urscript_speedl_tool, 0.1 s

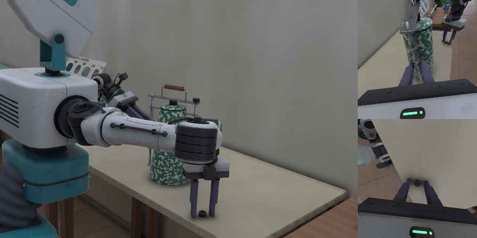R 104 573 1111, 0 100 0, 97 0 23, 46. L -76 412 1438, 77 57 -28, -35 1 -94, 24. Base. Camera 588, 1 25 97, 100 -6 0

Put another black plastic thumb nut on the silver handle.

speedl(in_tool([0.000, 0.000, 0.000, 0.00, 0.00, 0.00]), a=5) # right
rq_move(244) # right
speedl(in_tool([0.002, 0.000, 0.004, 0.00, 0.00, 0.00]), a=5) # left
rq_move(255) # left
set_base([0.000, 0.000, 0.00])
